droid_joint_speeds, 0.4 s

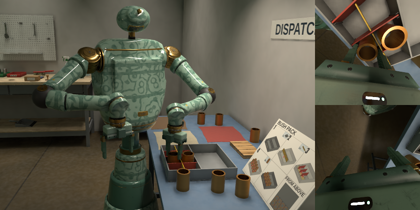R joints 53 55 -72 120 97 -106 96, 352 -239 156, 0 0 -100, 0 100 0, 110. L joints 53 20 -84 98 86 -105 38, 356 48 79, -1 0 -100, 95 30 -1, 55. Torso joints 479. Base. Camera 1352 -695 634, -81 53 -24, 54 84 1

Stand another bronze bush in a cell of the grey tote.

[0.00, 0.00, 0.00, 0.00, 0.00, 0.00, 0.00, 0.00, -0.01, 0.00, 0.00, -0.01, -0.01, 0.01, -0.02, 0.38, 0.000, 0.000, 0.000, 0.000]
